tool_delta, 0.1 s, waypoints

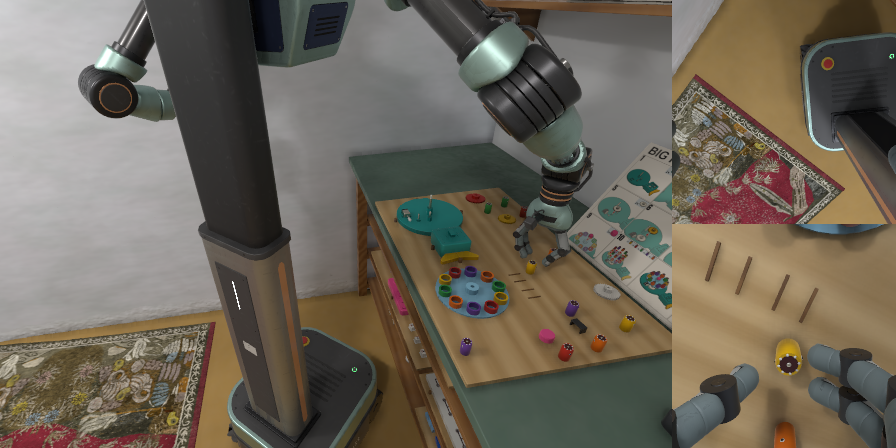R 446 540 676, 0 100 0, -59 0 81, 30, tips 0 -24 145, 12 23 147, -12 23 147. L -306 498 1058, 0 100 0, 72 0 -70, 126, tips 0 75 145, 12 -74 147, -12 -74 147. Base. Camera 608, -2 54 84, 100 4 0

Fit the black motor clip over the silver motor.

R500498501500500500501t500500501i500501501m500501500 L500502499500500500500 B441445479
